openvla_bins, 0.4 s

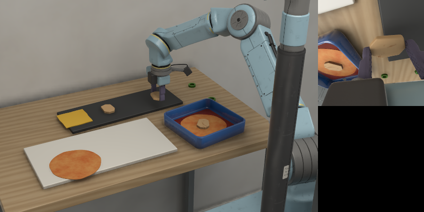R 8 -32 1797, 1 88 47, -44 -42 79, 54. Camera 888, -1 -88 -47

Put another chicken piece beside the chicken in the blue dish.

174 161 67 129 201 167 185
